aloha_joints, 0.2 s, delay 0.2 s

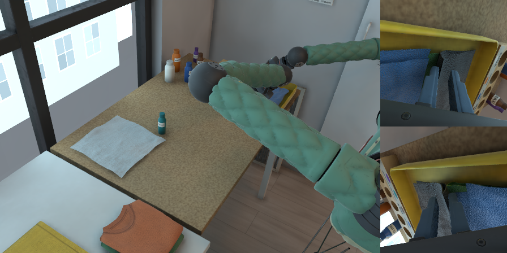R joints 79 91 -87 128 55 -53 -41, 654 -516 822, 65 1 -76, -76 0 -65, 16. L joints 101 -5 -106 103 59 -84 24, 653 -309 822, 64 0 -77, 77 0 64, 16. Torso joints 503. Base. Camera 225 941 1661, 38 -69 -62, -85 -52 6
[1.768, -0.080, -1.856, 1.799, 1.026, -1.474, 0.414, 0.15, 1.378, 1.590, -1.524, 2.238, 0.966, -0.922, -0.721, 0.15, 0.503, 0.000, 0.000, 0.000]

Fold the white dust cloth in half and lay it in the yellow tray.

[1.782, -0.079, -1.836, 1.824, 1.042, -1.497, 0.424, 0.15, 1.386, 1.616, -1.506, 2.267, 0.990, -0.940, -0.732, 0.15, 0.503, 0.000, 0.000, 0.000]
